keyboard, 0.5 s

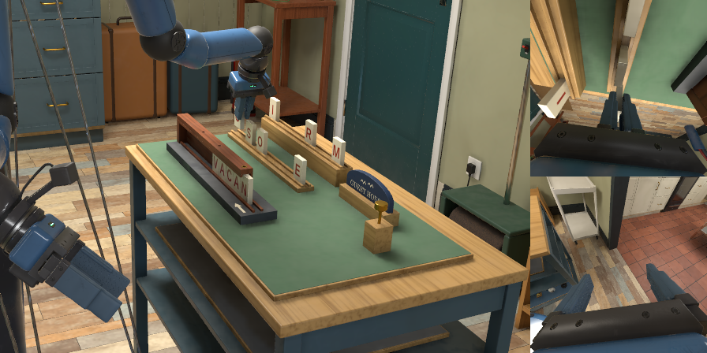R -163 497 819, 80 58 -11, 7 -28 -96, 94. L -33 625 1961, -15 93 34, -91 1 -43, 11. Base. Camera 720, 2 38 93, 100 -4 0

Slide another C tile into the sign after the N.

L> a13 r15 s101 x11
